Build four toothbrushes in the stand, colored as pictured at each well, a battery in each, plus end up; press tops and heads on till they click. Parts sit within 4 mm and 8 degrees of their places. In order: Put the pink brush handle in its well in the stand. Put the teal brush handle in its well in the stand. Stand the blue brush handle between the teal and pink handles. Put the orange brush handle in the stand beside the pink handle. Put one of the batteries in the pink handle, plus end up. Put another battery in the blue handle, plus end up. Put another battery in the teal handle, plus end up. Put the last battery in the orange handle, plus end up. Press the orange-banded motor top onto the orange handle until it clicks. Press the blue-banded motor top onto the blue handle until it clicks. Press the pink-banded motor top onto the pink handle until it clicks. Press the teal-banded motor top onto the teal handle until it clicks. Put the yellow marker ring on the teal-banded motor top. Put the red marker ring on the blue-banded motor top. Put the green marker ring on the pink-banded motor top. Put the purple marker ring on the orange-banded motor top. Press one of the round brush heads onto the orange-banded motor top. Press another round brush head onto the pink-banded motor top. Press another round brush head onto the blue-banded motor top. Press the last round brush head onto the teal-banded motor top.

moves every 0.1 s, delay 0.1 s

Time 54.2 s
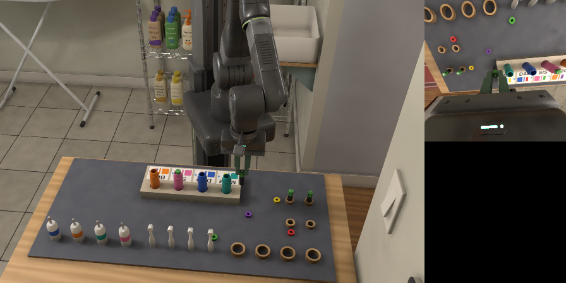C541 R515721471501600500401501510012e520601542

R451494520
R459496516
R471499511
R484501506
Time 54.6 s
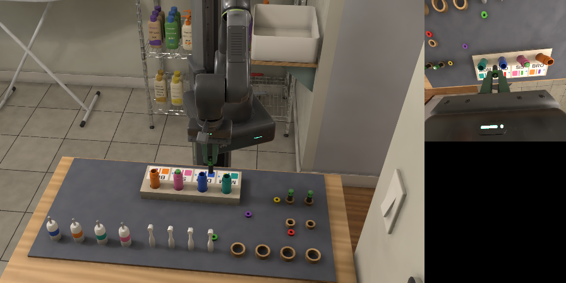C541 R496719479500600500401500510012e515600546

R494501503
hold
hold
hold
hold
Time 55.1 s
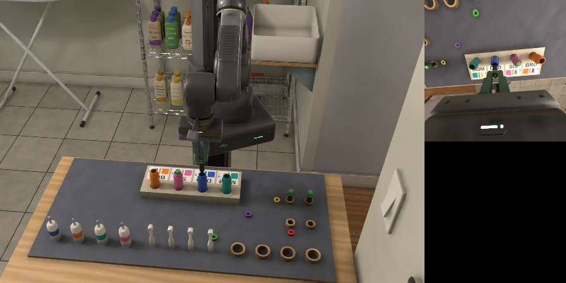C541 R493719480500600500401500510012e515600546

R501500500
hold
R501499500
R501499500
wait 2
R500504500
R500509500
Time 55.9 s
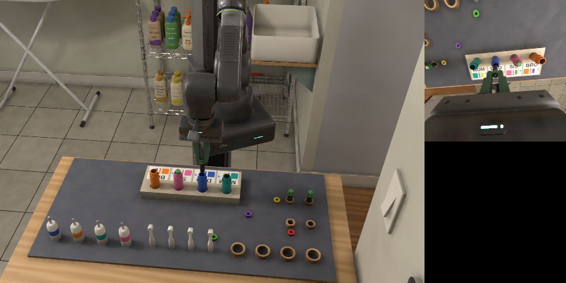C541 R493720479500600500401500510012e515600545

R500515501
R500519501
R500521501
R500520500
